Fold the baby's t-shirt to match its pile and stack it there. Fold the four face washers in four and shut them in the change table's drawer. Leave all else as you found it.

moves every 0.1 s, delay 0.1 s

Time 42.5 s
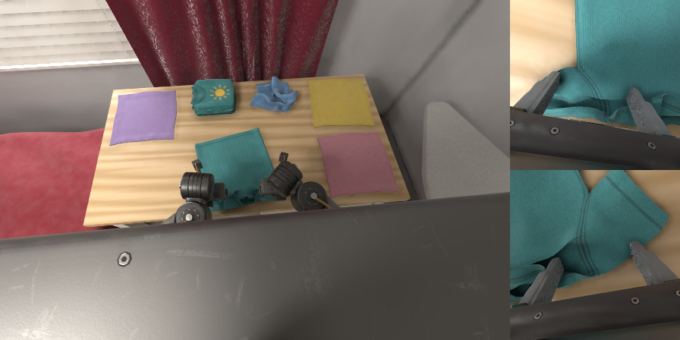C566 R515685313498599517600500510090e571636250 L459685308498599517600500509090e415635241

R500486504502500500500 L499491506501499500500
R500486507e495501502 L500490507
R499489510501500500500e492501502 L500492506501500500500
R498492510502500500500 L500493505
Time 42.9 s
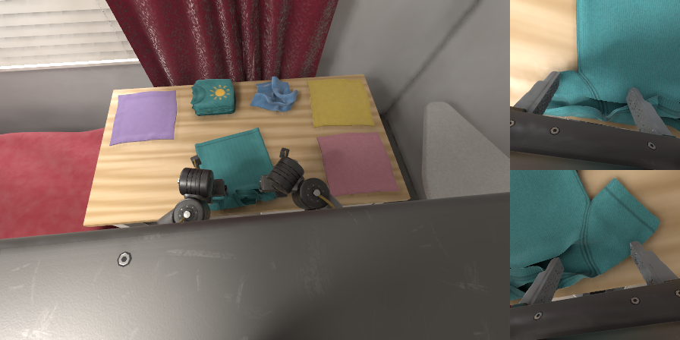C566 R515680315498598519600500510090e570636250 L459681310498598518600500510090e413634244

R498495513 L500496504
R497498517501499500500 L501498504
R495499524501498501500 L502499503
R492500530501497501500 L502499503
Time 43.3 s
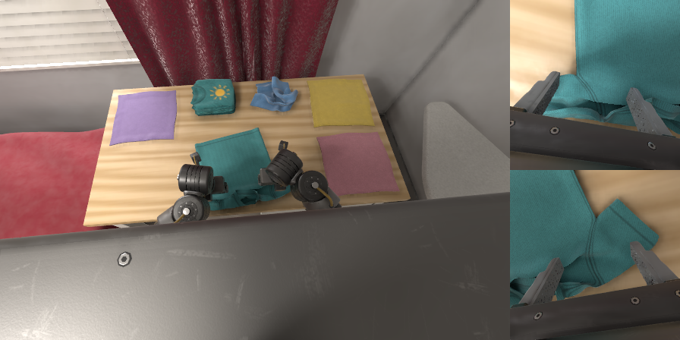C566 R514678321498598521599500510090e568636254 L459680312498598518600500509090e413634246

R490500535502497500500 L503500502
R488499539502498500500 L505500502
R487499540502498500500 L506499503
R485499541501498500500 L506499503
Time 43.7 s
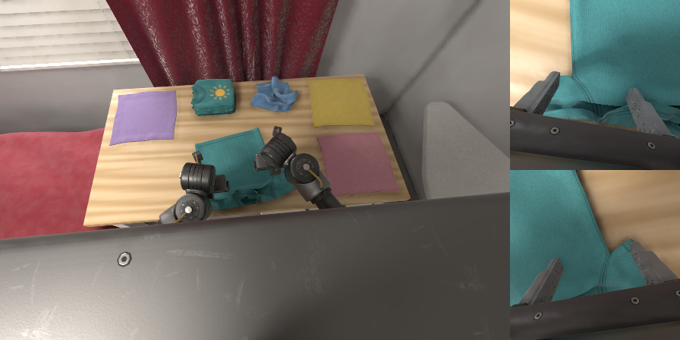C566 R510678336497597523599500514090e561635262 L461680313498598518600500509090e414634247

R484500540501497500500 L506500502
R483500537501497501500 L507500502
R483499531502497501500 L507500502
R483499525502498500500 L508499502
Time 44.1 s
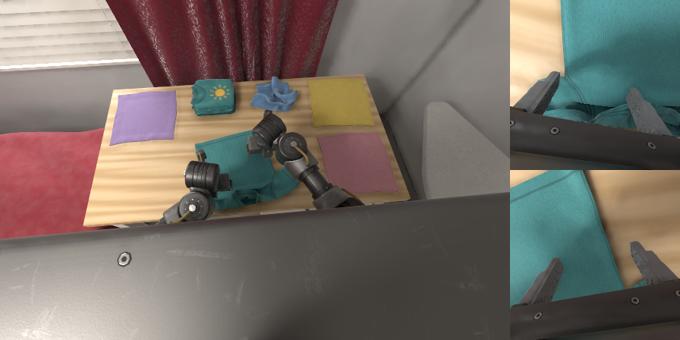C566 R503678351495597524598500518090e553632275 L463680314498598518600500509090e415634249

R480500519501498500500 L509499503
R474501514501497500500 L510500504
R468502510501496500500 L511501505
R461503508500496500500 L512501505
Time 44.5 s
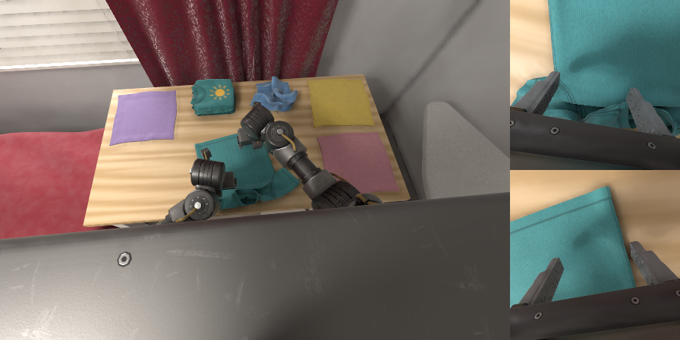C566 R494679358495597525598500521090e547628285 L467680315498598518600500509090e417634252

R457504507500497501500 L513500505
R457504505500497501500e473482520 L512501504499500500500
R464505503500496500500 L511501504
R475505502500496500500 L508501502
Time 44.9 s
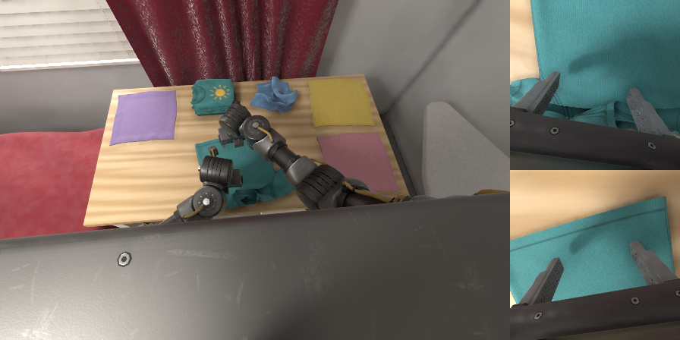C566 R477680361494597525597500526090e537621292 L472680317498598518600500509090e422634254

R485506501 L504502501
R493505501e497495506 L501503500
R499505500e501497505 L500505500
R501506500 L500507500
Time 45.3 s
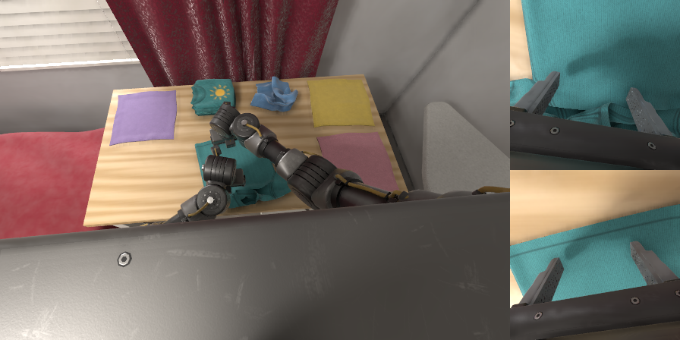C566 R472683362493597524596500529090e532617296 L473681318498598518600500509090e424634255

R501507500 L501508500
R500507500 L500508499
R500505500 L500507499
hold
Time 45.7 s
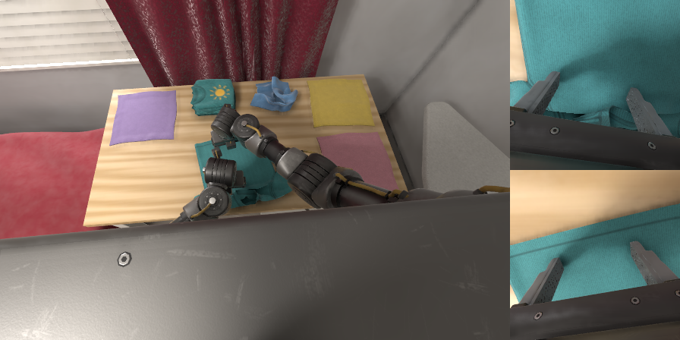C566 R472686362493597524596500529090e531616297 L473684318498598517600500509090e426635252

R500501500
hold
hold
hold
